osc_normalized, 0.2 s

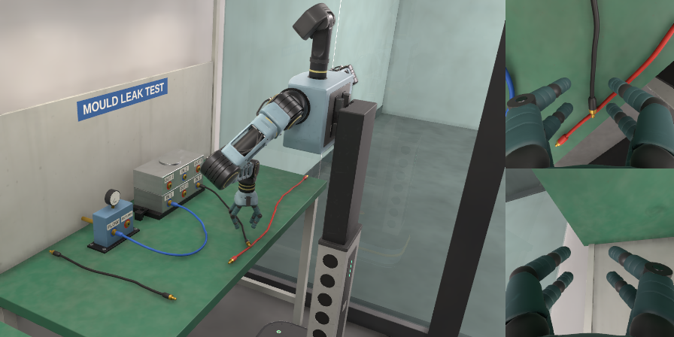R 456 -420 207, 60 -22 -77, 28 96 -6, 44, tips 19 -30 131, 19 30 131, -19 30 131, -19 -30 131. L 215 161 64, 0 0 -100, -80 -61 0, 44, tips 19 30 131, 19 -30 131, -19 -30 131, -19 30 131. Base. Camera -483 1637 948, 39 -84 -38, -90 -44 7

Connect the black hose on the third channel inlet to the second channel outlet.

[0.000, 0.000, 0.000, 0.000, 0.000, 0.000, 0.20, 0.000, 0.000, 0.000, 0.000, 0.000, 0.000, 0.000, 0.000, 0.000, 0.000, 0.000, 0.000, -0.016, -0.017, 0.000, 0.002, -0.001, 0.040, 0.21, 0.000, 0.000, 0.000, 0.000, 0.000, 0.000, 0.000, 0.000, 0.000, 0.000, 0.000, 0.000, 0.000, 0.000, 0.000]
